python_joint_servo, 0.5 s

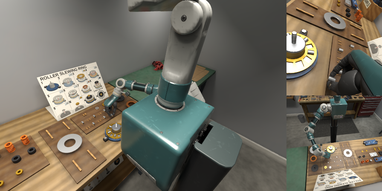R joints 43 45 -51 75 95 -72 -60, 528 -192 48, -15 2 -99, 24 97 -2, 2, tips 15 35 125, 16 59 126, 6 44 67, -10 41 60, -22 41 54. Torso joints 819. Base. Camera -78 294 757, 49 -66 -57, -75 -65 11
arm.servo_j([0.754, 0.781, -0.887, 1.311, 1.653, -1.254, -1.048])
arm.gripper.move(0.002)
arm.move_thumb(0.015, 0.035, 0.125)
arm.move_index(0.016, 0.059, 0.126)
arm.move_middle(0.006, 0.044, 0.067)
arm.move_ring(-0.010, 0.041, 0.060)
arm.move_little(-0.022, 0.041, 0.054)
torso.move(0.819)
base.move(0.000, 0.000, 0.000)

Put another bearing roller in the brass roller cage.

arm.servo_j([0.531, 1.006, -0.865, 1.789, 1.357, -0.881, -0.433])
arm.gripper.move(0.000)
arm.move_thumb(0.015, 0.038, 0.124)
arm.move_index(0.016, 0.056, 0.125)
arm.move_middle(0.006, 0.044, 0.069)
arm.move_ring(-0.010, 0.041, 0.062)
arm.move_little(-0.022, 0.040, 0.056)
